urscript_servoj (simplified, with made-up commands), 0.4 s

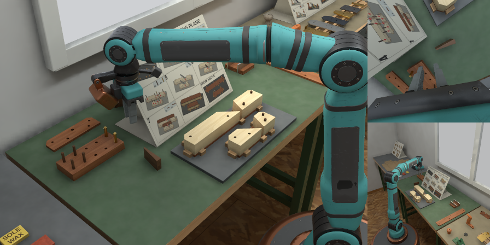R joints 0 5 91 0 84 -40, 704 3 993, -1 -1 -100, -65 76 0, 26. Base. Camera 340 978 1730, 17 -79 -60, -98 -20 -1
servoj([-0.0072, 0.0788, 1.5923, -0.0069, 1.4739, -0.6944])
rq_move(196)
set_base([0.000, 0.000, 0.0000])

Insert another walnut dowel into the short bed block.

servoj([-0.0938, 0.2265, 1.4123, 0.0009, 1.5010, -0.6084])
